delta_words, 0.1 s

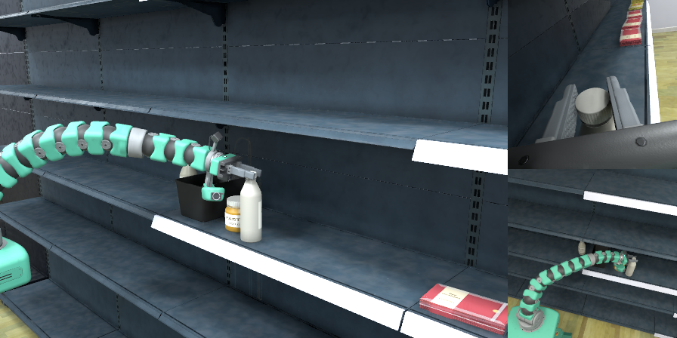R -1 334 1422, 87 18 -45, -45 -1 -89, 32. Camera 541, 0 22 98, 100 0 0

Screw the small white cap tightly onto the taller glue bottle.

R right 4 down 21 near 1 tipaway 1 tipleft 1 close 32
